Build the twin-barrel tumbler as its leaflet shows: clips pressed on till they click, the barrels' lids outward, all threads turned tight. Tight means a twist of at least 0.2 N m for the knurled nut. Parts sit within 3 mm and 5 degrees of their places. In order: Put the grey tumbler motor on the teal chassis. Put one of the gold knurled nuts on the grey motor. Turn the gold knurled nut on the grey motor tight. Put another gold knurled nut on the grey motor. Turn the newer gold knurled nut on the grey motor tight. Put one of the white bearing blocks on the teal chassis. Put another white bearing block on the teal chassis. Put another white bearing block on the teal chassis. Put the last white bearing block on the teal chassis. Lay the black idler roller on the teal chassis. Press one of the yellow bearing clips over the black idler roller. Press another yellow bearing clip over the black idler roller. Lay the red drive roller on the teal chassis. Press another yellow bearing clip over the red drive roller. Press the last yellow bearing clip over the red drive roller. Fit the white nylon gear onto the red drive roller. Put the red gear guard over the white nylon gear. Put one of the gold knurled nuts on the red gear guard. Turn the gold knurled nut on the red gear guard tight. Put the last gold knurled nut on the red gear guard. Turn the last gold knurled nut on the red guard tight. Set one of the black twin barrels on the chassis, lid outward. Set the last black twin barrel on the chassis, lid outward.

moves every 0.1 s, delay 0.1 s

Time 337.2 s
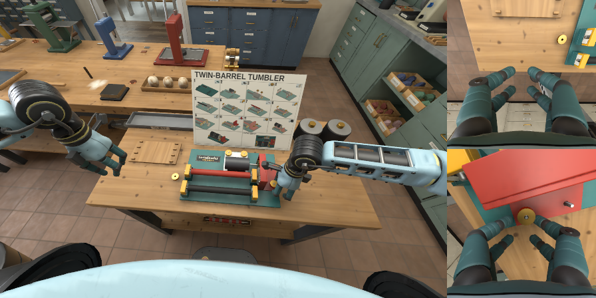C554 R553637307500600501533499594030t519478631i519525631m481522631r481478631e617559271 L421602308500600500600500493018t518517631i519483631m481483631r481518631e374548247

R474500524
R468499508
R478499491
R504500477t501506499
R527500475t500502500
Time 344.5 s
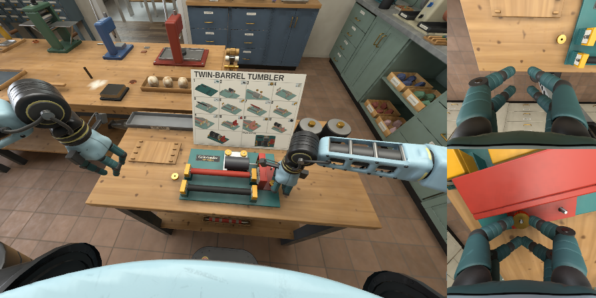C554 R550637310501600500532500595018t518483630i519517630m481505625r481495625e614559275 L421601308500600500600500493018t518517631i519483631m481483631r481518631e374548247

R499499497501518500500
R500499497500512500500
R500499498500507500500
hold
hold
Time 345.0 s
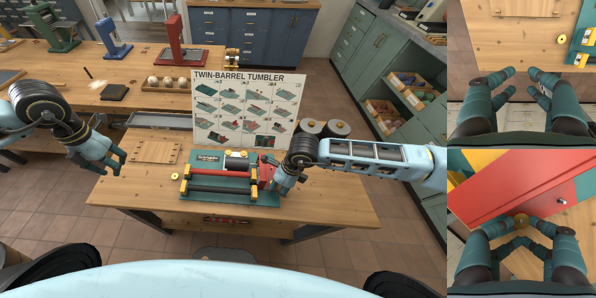C554 R550637309500600500551499586018t518483630i519517630m481505625r481495625e614558275 L421601308500600500600500493018t518517631i519483631m481483631r481518631e374548247

hold
Rt501522490i499466481m500478486r500522486
Rt500508497i500487495m500492496r500508496
Rt500499500i500501500m500501500r500499500
Rt500497500i500503500m500503500r500497500
Rt500497500i500503500m500503500r500497500
hold
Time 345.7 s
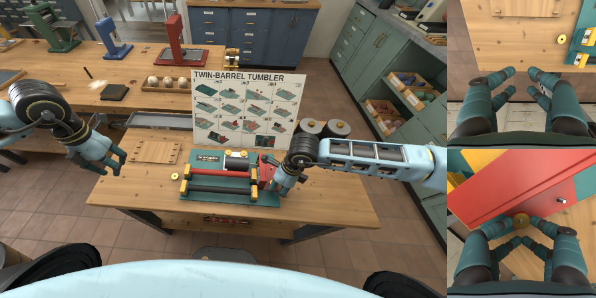C554 R550637309500600501552499585025t517480630i519520630m481508626r481492626e614558275 L421601308500600500600500493018t518517631i519483631m481483631r481518631e374548247

hold
Rt501500500m500508502r500492502
R500499499t501499501i500501501m500511504r500489504
R500494499t501498501i500502501m500511504r500489504
R500488499m500509503r500491503
R501479499
R501474499i500501500
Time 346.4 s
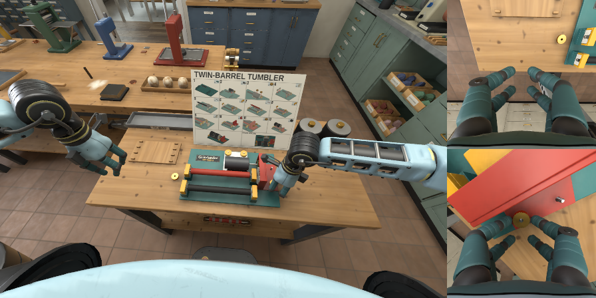C554 R550635309500600501553499585029t518477631i519522631m481520630r481480630e614558275 L421601308500600500600500493018t518517631i519483631m481483631r481518631e374548247

R501474499m500502501
R500479499r500499500
R500486499r500499500
hold
hold
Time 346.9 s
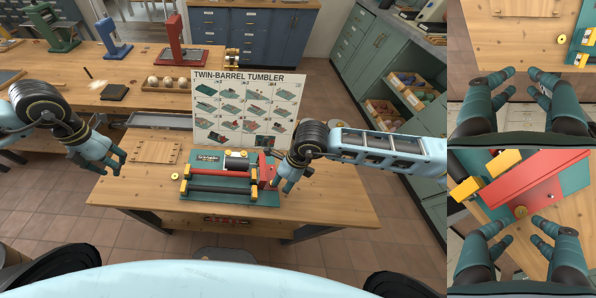C554 R550626309500600501553499585030t518477631i519523631m481523631r481477631e616555273 L421601308500600500600500493018t518517631i519483631m481483631r481518631e374548247

hold
hold
R504493498 L505501500500506500500t500501500i500499500m500499500r500501500
R510485496 L512503503500513500500t500503500i500497500m500497500r500503500
R521473493 L523510506500523500500
R532465489 L532517509500530500500t500504500i500496500m500496500r500504500
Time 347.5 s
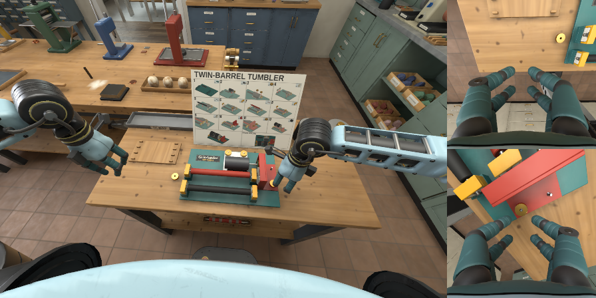C554 R551624309500600501553499585030t518477631i519523631m481523631r481477631e617554272 L423602308500600500599500488020t518518631i519482631m481482631r481519631e374549249

R544463484 L539525511500535500500
R552464481 L543529512501537500500t500504500i500496500m500496500r500504500
R557466480 L544532512501537500500
R559468479 L543534512501537500500t500503500i500497500m500497500r500503500
R558472479 L538537511501534500500
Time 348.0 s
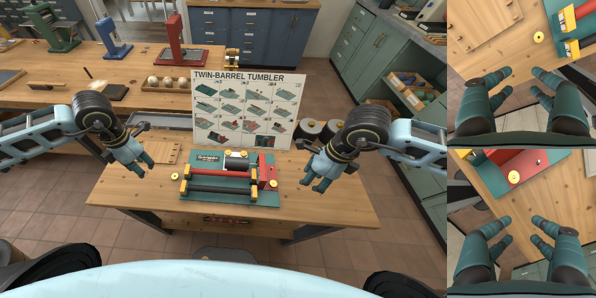C554 R568609303499600502553499585030t518477631i519523631m481523631r481477631e626550252 L437612313500600499582500443031t518524631i519477631m481477631r481523631e378556265

R554477480 L531539509501529500500
R544486484 L520535506501520499500i500499500m500499500
R533495488 L511528502501511499500
R519501493 L503517501501505499500
hold
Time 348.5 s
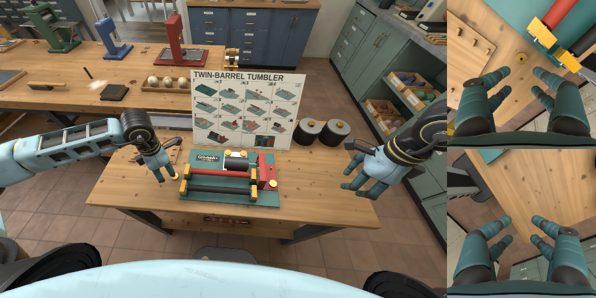C554 R589601296499600501553499585030t518477631i519523631m481523631r481477631e628551230 L449627317500600500555500416034t518525631i519475631m481475631r481525631e385565277

R502500498 L499502500
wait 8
R499500499
hold
hold
L500507499
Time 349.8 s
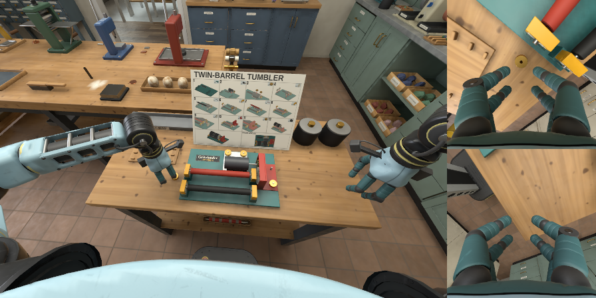C554 R591601296500600501553500585030t518477631i519523631m481523631r481477631e628551229 L450629318500600500554500416034t518525631i519475631m481475631r481525631e385565277

L499515499
L499523499e503505502
L499525499e503505502
L500525499
L500521499
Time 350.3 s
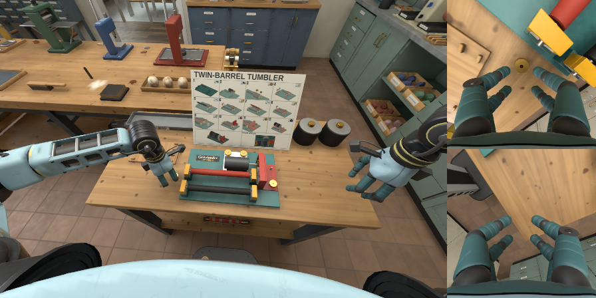C554 R591601296500600501553499585030t518477631i519523631m481523631r481477631e629551229 L450637318500600500554500416034t518525631i519475631m481475631r481525631e386567277

L499514499
L499507499
hold
hold
Lt500495500i500505500m500505500r500495500
hold
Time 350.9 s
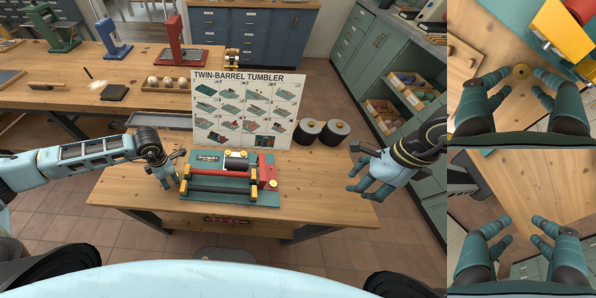C554 R591601295500600501553500585030t518477631i519523631m481523631r481477631e629551229 L450641318500600500554500416034t518525631i519475631m481475631r481525631e387569278

Lt500495500i500505500m500505500
Lt500495500i500505500m500505500r500495500
Lt500495500i500505500m500505500r500495500
Lt500499500i500503500m500505500
Li500500499m500505500r500495500
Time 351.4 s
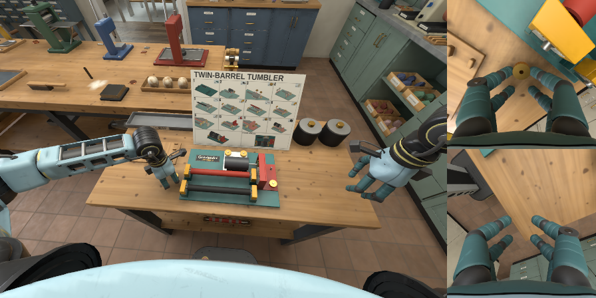C554 R591601296500600501553500585030t518477631i519523631m481523631r481477631e628551229 L450641318500600500554500416023t518519632i519480632m481482631r481519631e386569278

Lm500505500r500495500
Lm500505500
Li500501500m500505500r500495500
Li500501500m500505500r500495500
Li500500501m500505500r500495500
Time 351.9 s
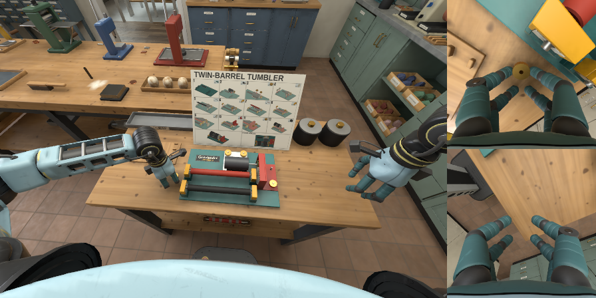C554 R591601296500600501553500585030t518477631i519523631m481523631r481477631e628551229 L450641318500600500554500416024t518519632i519479631m481488631r481512631e386569278

Li500500499m500505500r500495500
Lm500505500r500495500
Lt500497499i500504499m500502499r500498499
Lt500494498i500510498m500506497r500494497
Lt500491497i500514496m500511494r500489494
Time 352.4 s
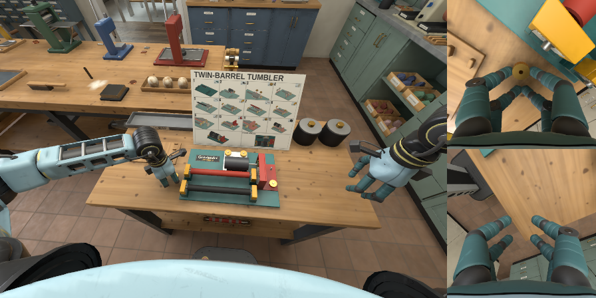C554 R591601295500600501553500585030t518477631i519523631m481523631r481477631e628551229 L450641318500600500554500416023t518518631i519480631m481493631r481507631e386569278

Lt500491497i500514496m500512494r500489494
L500498499t500491497r500489494
L500492499
L500484499
L499473499i500514495
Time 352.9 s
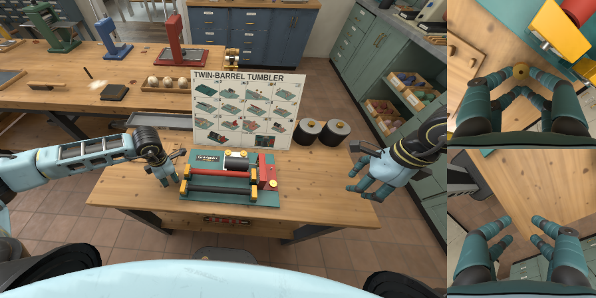C554 R591601295500600501553500585030t518477631i519523631m481523631r481477631e629551229 L450640318500600500554500416020t518517631i519481631m481494630r481506630e386569278

L499465499
L500465499
L500471499
L500482499
hold
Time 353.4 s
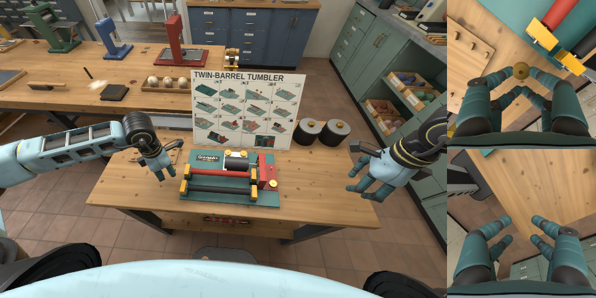C554 R591601296500600501553500585030t518477631i519523631m481523631r481477631e628551229 L450627318500600501553500416020t518517631i519481631m481494630r481506630e385565277

hold
hold
hold
L500492499
L500485499
L500479499
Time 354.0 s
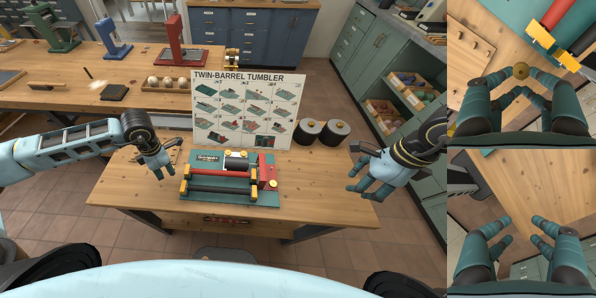C554 R591601295500600501553500585030t518477631i519523631m481523631r481477631e629551229 L450625318500600500554500416020t518517631i519481631m481494630r481506630e385564277

L500479499
L499485499
hold
hold
hold
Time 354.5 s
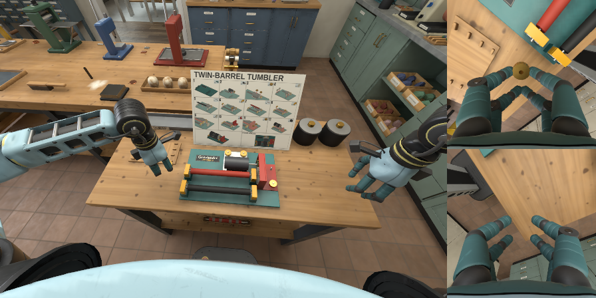C554 R591601296500600501553500585030t518477631i519523631m481523631r481477631e628551229 L450619318500600500554500416020t518517631i519481631m481494630r481506630e384562277

B500499500
B500491500
B500477500
B501464501
B501458501
L506498499 B501461500
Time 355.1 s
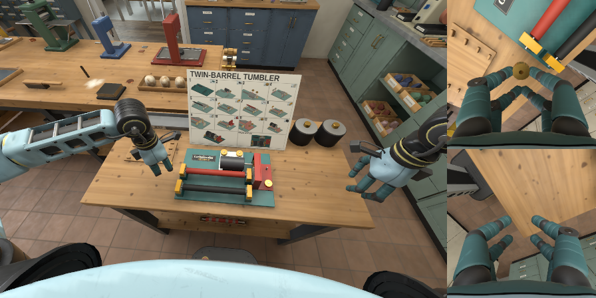C554 R592601295501600501553499585030t518477631i519523631m481523631r481477631e631551228 L451619318501600500554500416020t518517631i519481631m481494630r481506630e387562277

B500473500
hold
hold
hold
hold
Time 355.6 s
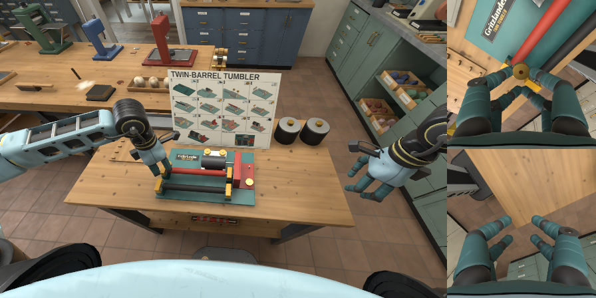C554 R590601296500600501553500585030t518477631i519523631m481523631r481477631e627551229 L448619318500600500554500416020t518517631i519481631m481494630r481506630e382562277

hold
hold
hold
hold
hold
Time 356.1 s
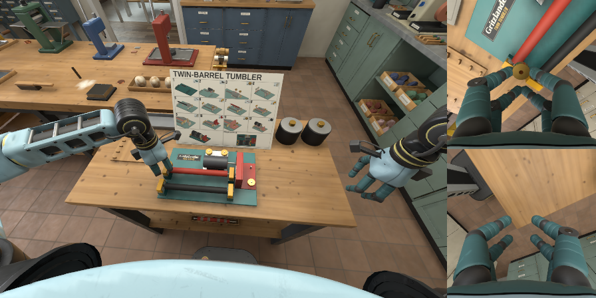C554 R591602296500600501553500585030t518477631i519523631m481523631r481477631e628551229 L449619318500600500554500416020t518517631i519481631m481494630r481506630e384562277

hold
hold
hold
L506497500500493500500
L512495500500485500500
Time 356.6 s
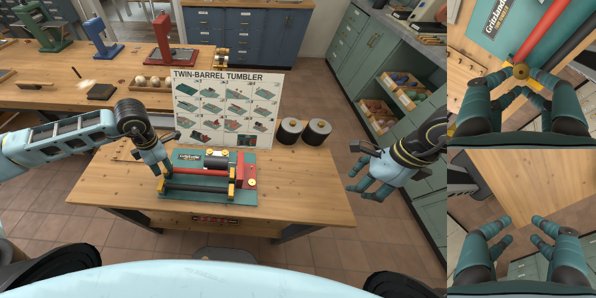C554 R591601295500600501553500585030t518477631i519523631m481523631r481477631e628551229 L450619318500600500554500416020t518517631i519481631m481494630r481506630e384562277

L522493502500475500500
L530491503500468500500
L537491504500463500500
L542492504500461500500
L546495504500460500500
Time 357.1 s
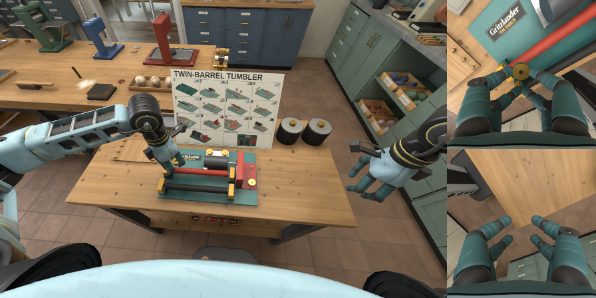C554 R591601296500600501553499585030t518477631i519523631m481523631r481477631e629551229 L459616319500600500579500439020t518517631i519481631m481494630r481506630e391565285

L550497504500460500500
L552499505500460500500
L553500505500460500500
L552500505501460500500
L551499505501460500500t500492498i500515494
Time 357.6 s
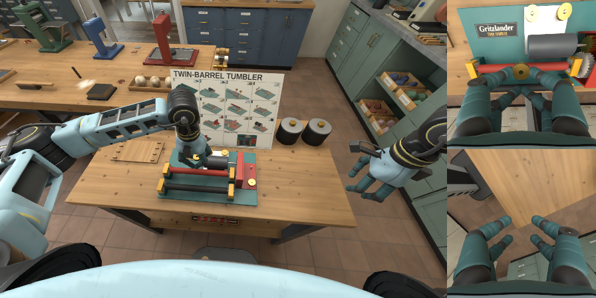C554 R591601295500600501553499585030t518477631i519523631m481523631r481477631e628551228 L480615321499600499600501493020t518517631i519481631m481495630r481506630e408569298

L550499505501460500500
L550499505501460499500
L549499505501460500500
L548499505501460500500
L548499505501460500500
